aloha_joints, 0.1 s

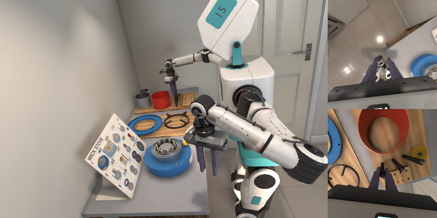R joints 98 64 -109 58 -81 82 -163, 494 -570 121, 0 0 -100, -42 -91 0, 17. L joints 103 108 -73 135 108 -113 -83, 220 421 257, 0 0 -100, 92 -39 0, 37. Torso joints 401. Base. Camera 182 1012 829, 23 -86 -45, -97 -17 -18
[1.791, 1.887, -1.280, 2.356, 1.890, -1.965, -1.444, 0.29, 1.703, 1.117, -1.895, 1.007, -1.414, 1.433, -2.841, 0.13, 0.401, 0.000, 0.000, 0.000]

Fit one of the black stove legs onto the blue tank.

[1.792, 1.888, -1.280, 2.356, 1.890, -1.965, -1.444, 0.29, 1.722, 1.123, -1.891, 1.018, -1.422, 1.451, -2.835, 0.06, 0.401, 0.000, 0.000, 0.000]
